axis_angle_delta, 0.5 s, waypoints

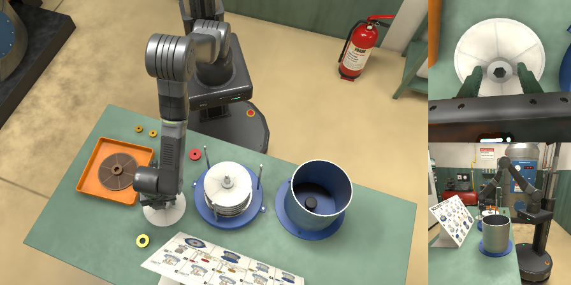R 522 -279 24, 0 1 -100, 2 100 1, 56. Base. Camera 917 -111 1170, -45 4 -89, 20 98 -6

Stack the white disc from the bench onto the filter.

position: 0.0 0.0 -0.2; rotation: -0.67 -0.74 0.01 0.1; gripper: 2.3
base: 0.0 0.0 0.0
